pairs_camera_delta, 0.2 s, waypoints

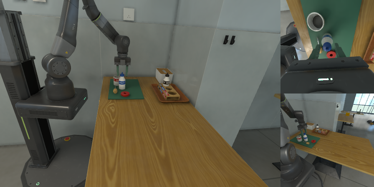R -129 -139 1058, -7 90 43, 99 -1 17, 50. Base. Camera 469, 6 -90 -44

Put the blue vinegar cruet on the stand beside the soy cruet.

position x=+0 y=+4 z=+1 | base forward=+0 left=+0 turn_left=+0.0
